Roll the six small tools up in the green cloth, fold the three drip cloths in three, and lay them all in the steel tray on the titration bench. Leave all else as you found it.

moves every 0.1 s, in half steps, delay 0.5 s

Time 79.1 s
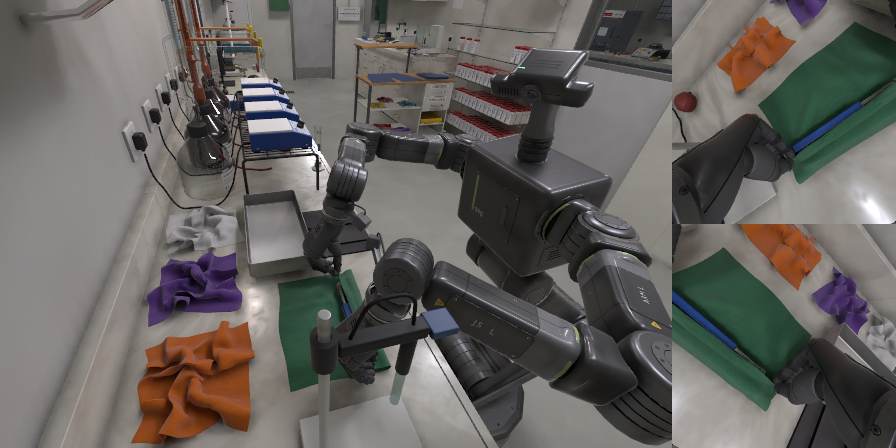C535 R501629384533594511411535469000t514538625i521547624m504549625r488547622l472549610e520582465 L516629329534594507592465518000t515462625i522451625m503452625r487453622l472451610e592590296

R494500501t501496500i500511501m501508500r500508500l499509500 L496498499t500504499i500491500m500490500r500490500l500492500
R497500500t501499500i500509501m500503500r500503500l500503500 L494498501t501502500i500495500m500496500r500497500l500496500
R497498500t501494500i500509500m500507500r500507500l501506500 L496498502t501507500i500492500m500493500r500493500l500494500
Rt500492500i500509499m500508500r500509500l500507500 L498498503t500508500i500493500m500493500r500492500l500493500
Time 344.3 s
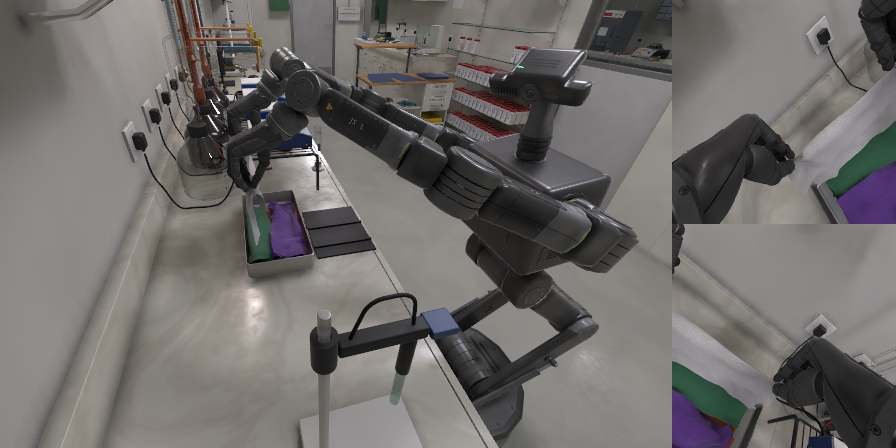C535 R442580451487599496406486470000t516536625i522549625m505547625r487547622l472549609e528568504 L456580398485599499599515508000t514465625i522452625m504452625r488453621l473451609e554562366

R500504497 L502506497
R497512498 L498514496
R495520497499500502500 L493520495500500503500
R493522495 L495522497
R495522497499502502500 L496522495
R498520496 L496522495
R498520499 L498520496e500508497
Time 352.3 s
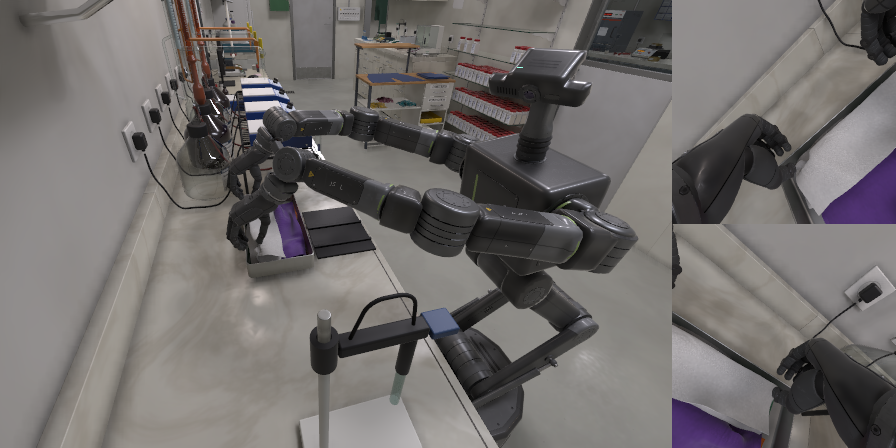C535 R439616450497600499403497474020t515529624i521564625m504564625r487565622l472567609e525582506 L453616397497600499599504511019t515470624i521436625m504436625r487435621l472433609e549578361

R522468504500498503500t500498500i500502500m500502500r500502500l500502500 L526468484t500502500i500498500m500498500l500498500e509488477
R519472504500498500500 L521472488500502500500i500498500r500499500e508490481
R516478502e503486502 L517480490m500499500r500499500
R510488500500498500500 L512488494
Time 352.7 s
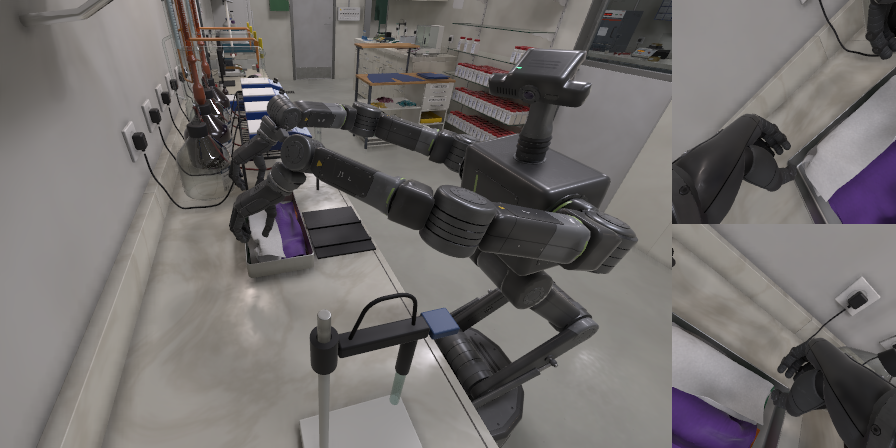C535 R442609451496600499404496473026t515526624i521567625m504568625r487567622l472569609e526580508 L458609395494600500599506510025t515473624i521434625m504433625r487432621l472430609e551573355

hold
hold
hold
R501496498
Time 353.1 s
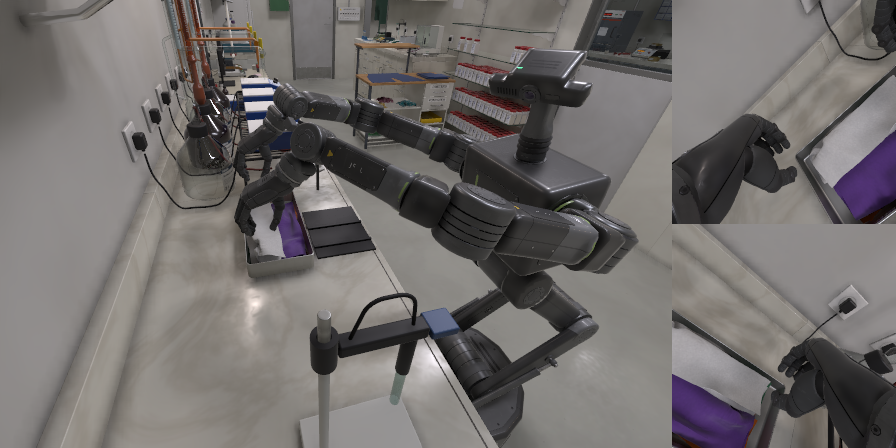C535 R446603452495600499404495471030t514525624i521569625m504569625r487569622l472571609e528577511 L462603392494600500599506509029t514475624i521431625m504431625r487431621l472429609e554569349

hold
R508494496t501497500i500502500m500503500r500503500l500503500 L508496496t501503500i500497500m500497500r500497500l500497500
R519488494 L519490491
R527482493t500495500i500505500m500505500r500505500l500505500 L529484487t500505500i500496500m500496500r500496500l500495500
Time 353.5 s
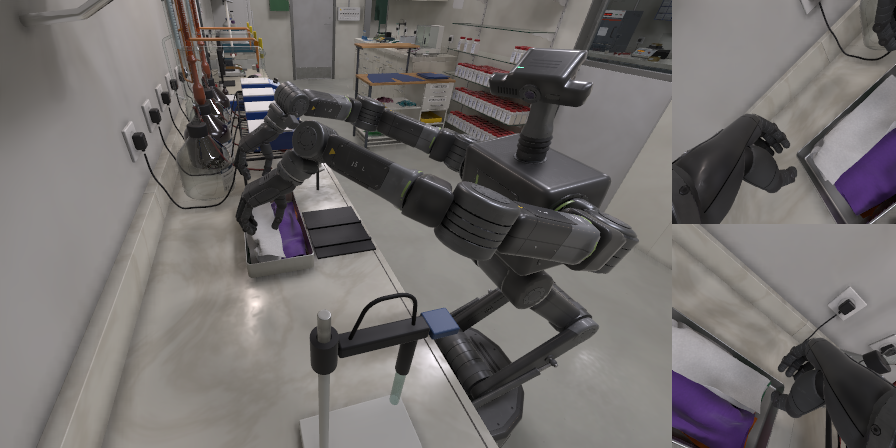C535 R447602452495600499405495471030t514524624i521569625m504570625r487570622l472571609e528576512 L463602391494600500599506509030t514475624i521431625m504431625r487430621l472428609e554568348

R535478488500498500500 L537482482500498503500t500504500i500497500m500497500r500497500
R542478486t500495500i500505500m500504500r500505500l500505500 L544480477t500505500i500496500m500496500r500496500l501496500
R545476485499498502500m500503500 L549478476500498500500t500504500i500496500m500496500r500496500l501497500
R549474486t500495500i500505500m500505500r500505500l500505500 L552478476t500504500i500496500m500496500r500496500l500496500
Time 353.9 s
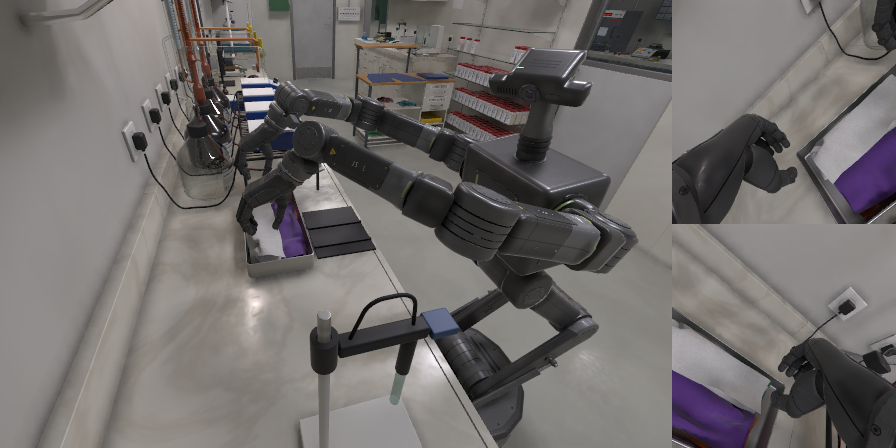C535 R447602452495600499404495471033t515523624i521570625m504571625r487571622l472573609e528576512 L464602391494600500599506509033t515476624i521429625m504429625r487429621l472427609e555568347

R552474486500498500500 L555478475500498497500t500504500i500496500m500496500r500496500l500496500
R553474484t500495500i500505500m500504500r500504500l501504500 L556478474t500504500i500496500m500496500r500496500l500496500
R553476484500498500500t500496500m500503500r500504500l501503500 L557478472t500505500i500496500m500496500r500496500l500496500
R552478483t500495500i500504500m500504500r500504500l500504500 L556480474500498500500i500497500m500496500r500496500l500497500e534484463
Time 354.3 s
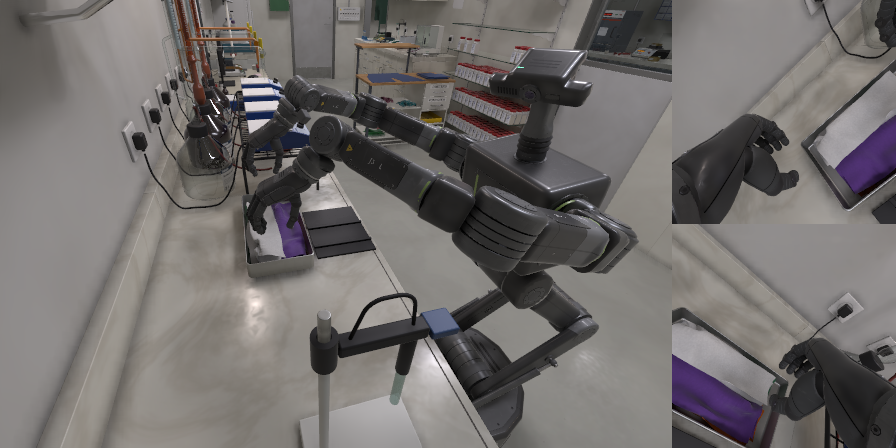C535 R455598449495600498405495470043t515518624i521576625m504576625r487576622l472578609e530574514 L472598387493600499599507510042t515482624i521425626m504425625r487424621l472422609e559565339

R550480484500498500500t500496500i500504500m500504500r500504500l500503500 L552482476t500505500i500496500m500496500r500496500
R549484486t500496500i500504500m500504500r500504500l500504500 L551486477i500496500m500496500r500496500l500496500
R548488488500498500500t500496500i500504500m500504500r500504500 L551486477501498498500t500505500i500495500m500495500r500495500l501498501
R549490486t500496500i500503500m500504500r500504500l500502500 L552488478i500496500l501498500
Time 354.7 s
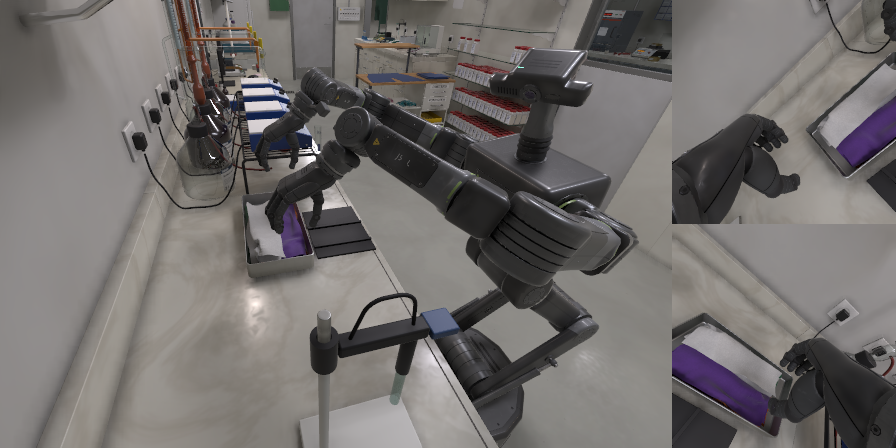C535 R466592447494600498405494469053t515513624i521581625m504581625r487581622l472584609e533572517 L483594382493600499599507511052t515486624i521420626m504420625r487419621l473417609e565562330

R552490486500498500500t500495500i500504500m500504500r500504500l500503499 L555488478500498500500t500505500i500495500m500495500r500495500l500497499
R556488484m500503500r500503500l500503499 L557488475t500504500i500496500m500496500r500496500l499495498
R558488485499498502500t500495500i500505500m500505500r500504500l500505498 L559488476500498500500t500505500i500495500m500495500r500495500l499494498
R556490484e509484504 L559488476t500505500i500496500m500496500r500496500l500495498e541490473
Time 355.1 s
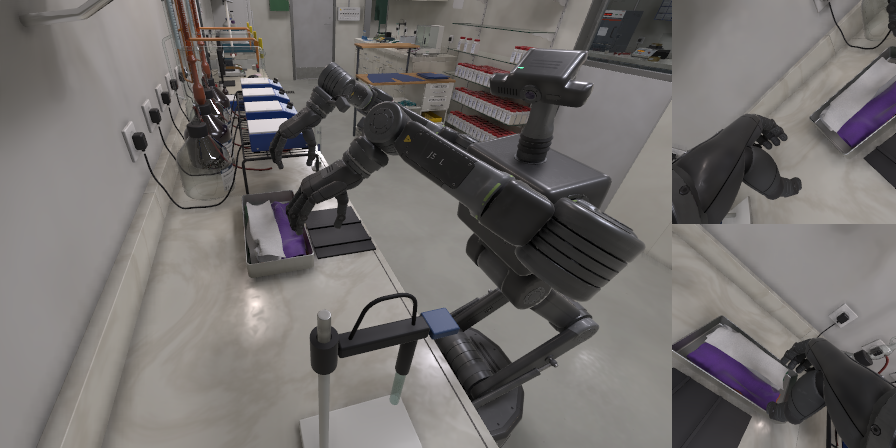C535 R476589443494600498406493468062t515508624i521586625m504586625r487586622l472589609e535570519 L494590377493600499599507513062t515491624i521415626m504415625r487414621l472412609e572560321

R555492485500498500500t500495500i500505500m500505500r500505500l500505498 L558488478500498500500t500505500i500496500m500496500r500496500l500496498e541492473
R555490485 L558490478t501505500i500496500m500495500r500496500l500496498
R554492487t501495500i499505500m500505500r500505500l499505498 L555492478500498500500t501504500i500496500r500496500l500498499
R549492486500498500500l500503498 L551492480t500505500i500495500m500495500r500495500l501498499
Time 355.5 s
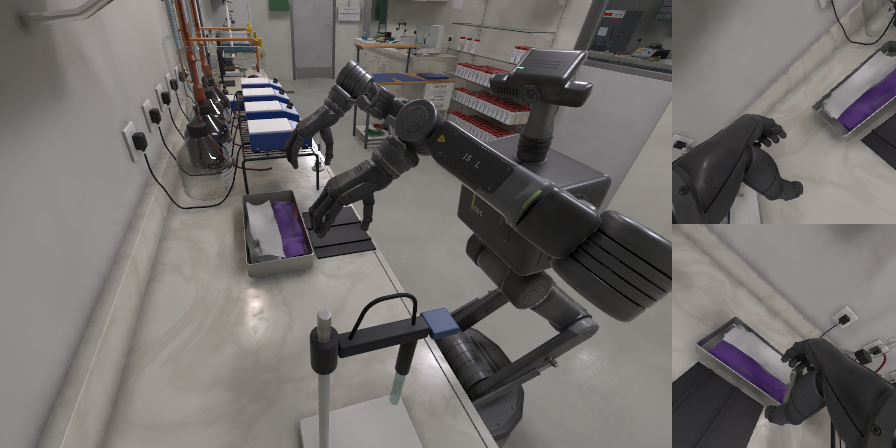C535 R486587441493600498406493467071t515504624i521590625m504590625r487590622l472591609e536568521 L505588372493600499599507514072t515496624i521410626m504410625r487409622l472409608e580560314

R547494487t500496500i500505500m501505500r501505500l500504498 L549492483498498499500i500496500r500496500
R543494489t500497500 L543492484t500504499i500496499m500495499r500495500l500497499
R539494491t500496500i500504500m500505500r500505500l499505497 L539492486500498500500i500497499
R532494493t500496499 L534494487t500505499i500496499m500495500r500495500l499495498
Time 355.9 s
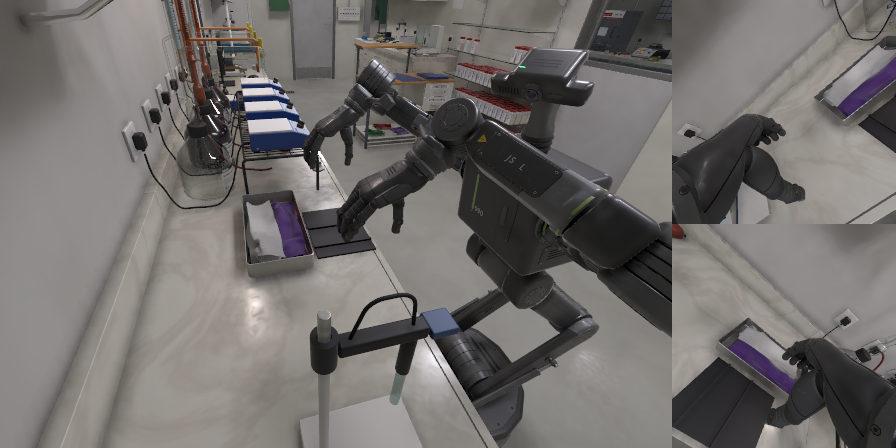C535 R500586437493600497406492466083t514498624i521596625m503596625r487596622l472597606e538565521 L519586367492600499598508516085t515503624i521404626m504403626r487403622l472403606e589559307

R526496494500498500500t500496499i500504499m500505500r500505499l500504498 L527496490
R517498497 L518498496l500497498
hold
R503498502r500501500
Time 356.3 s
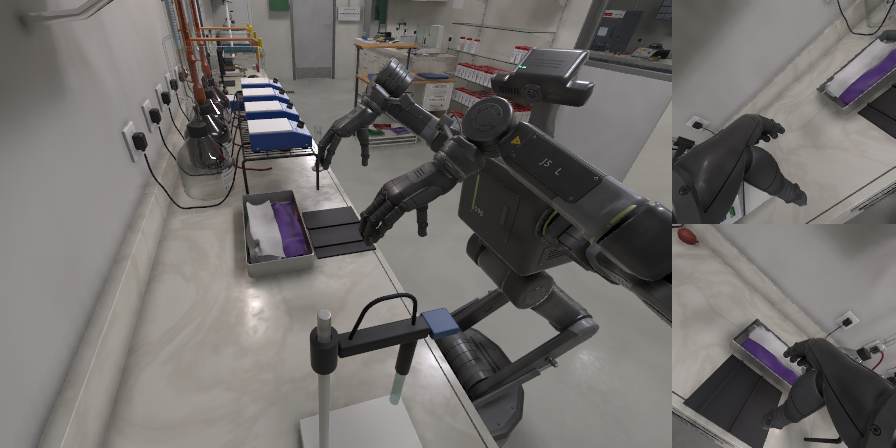C535 R509585435492600497407492465094t515493624i521602625m504601625r488601622l472600605e538563521 L529585363492600499598508517095t515508624i521398625m504398625r487397622l472400604e596560303

hold
hold
hold
hold
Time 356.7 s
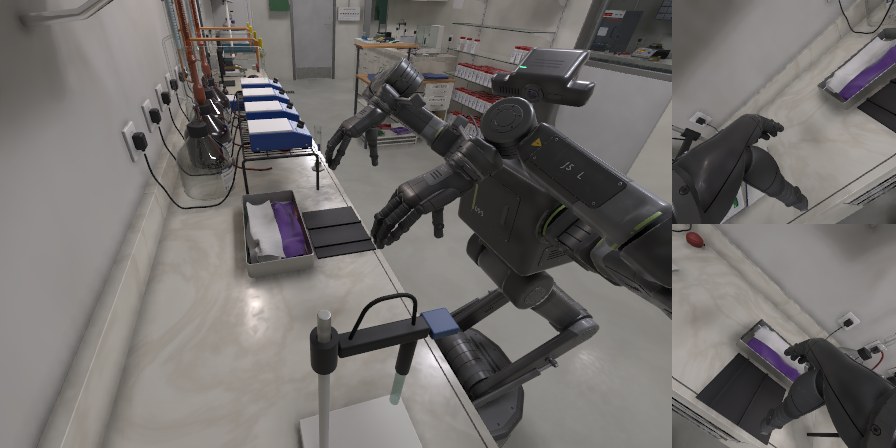C535 R514584433492600497407492464096t515488623i521606624m504606625r488606621l472603603e539561520 L533584361492600499598508517096t515512623i521395624m503394625r487393622l472398603e600561300

hold
L500498503
R502498501
hold
R502498501
hold
R502498501
hold
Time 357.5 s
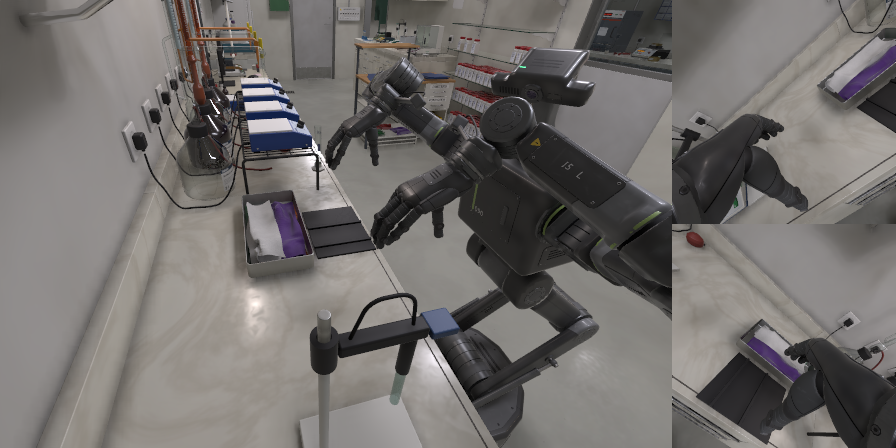C535 R514584434493600497407492464096t515488623i521606624m504606625r488607621l472604602e539561520 L533584361492600499598508517096t515512623i521395624m503394625r487393622l473398604e600561300

hold
hold
hold
hold
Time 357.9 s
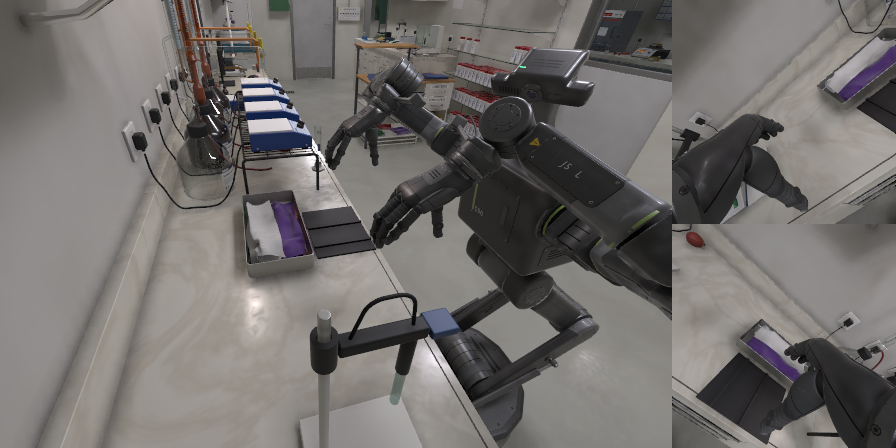C535 R514584434493600497407492464096t515488623i521606624m504606625r488607621l472604602e539561520 L533584361492600499598508517096t515512623i521395624m503394625r487393622l473398604e600561300

hold
hold
hold
hold
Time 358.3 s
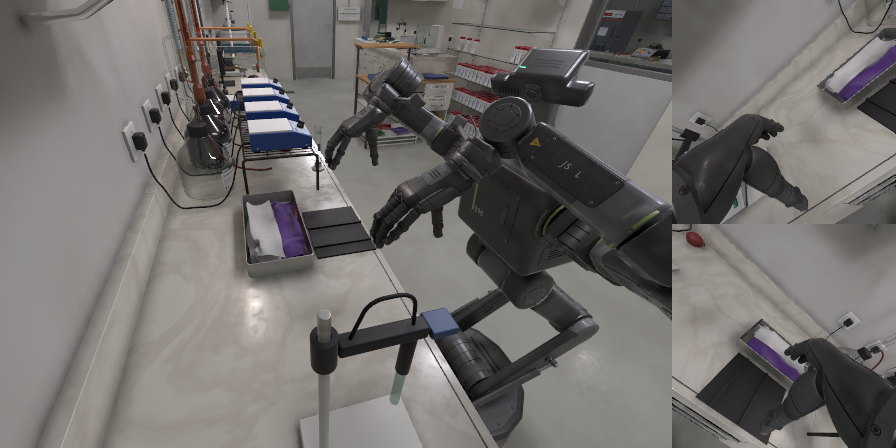C535 R514584434493600497407492464096t515488623i521606624m504606625r488607621l472604602e539561520 L533584361492600499598508517096t515512623i521395624m503394625r487393622l473398604e600561300

done
